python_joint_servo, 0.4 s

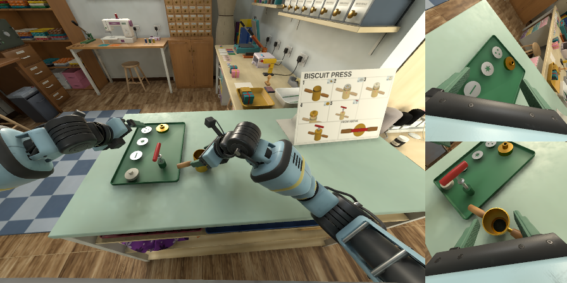R joints 76 15 -51 106 -134 78 5, 529 46 69, 35 58 -74, 86 -51 0, 75. L joints 97 65 -72 117 43 -60 -86, 601 319 105, 73 -5 -68, 37 -81 46, 110. Torso joints 368. Base. Camera 209 1 471, 70 1 -71, 1 -100 0
right.servo_j([1.330, 0.261, -0.882, 1.856, -2.330, 1.355, 0.094])
right.gripper.move(0.075)
left.servo_j([1.688, 1.143, -1.251, 2.035, 0.750, -1.052, -1.503])
left.gripper.move(0.110)
torso.move(0.368)
base.move(0.000, 0.000, 0.000)

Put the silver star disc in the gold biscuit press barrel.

left.servo_j([1.766, 1.145, -1.393, 2.026, 0.656, -1.016, -1.760])
